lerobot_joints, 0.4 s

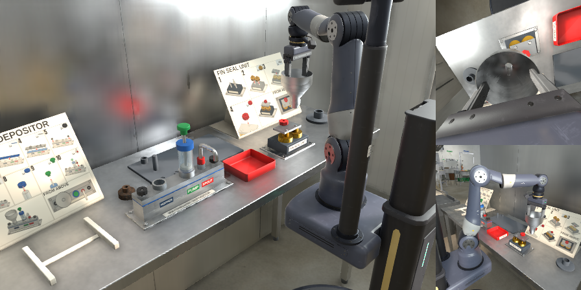R joints 28 17 70 -1 93 -28, 425 -201 1171, -1 -1 -100, 1 100 -1, 91. Torso joints 497. Base. Camera -517 1038 1647, 67 -59 -45, -67 -74 -2
{"j1.pos": 28.5, "j2.pos": 17.1, "j3.pos": 70.2, "j4.pos": -0.7, "j5.pos": 92.7, "j6.pos": -28.1, "grip.pos": 83, "t1.pos": 497.0, "forward.pos": 0.0, "left.pos": 0.0, "turn_left.pos": 0.0}

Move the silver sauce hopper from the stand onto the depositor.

{"j1.pos": 16.6, "j2.pos": 7.4, "j3.pos": 78.4, "j4.pos": -0.5, "j5.pos": 94.5, "j6.pos": -16.3, "grip.pos": 85, "t1.pos": 497.1, "forward.pos": 0.0, "left.pos": 0.0, "turn_left.pos": 0.0}
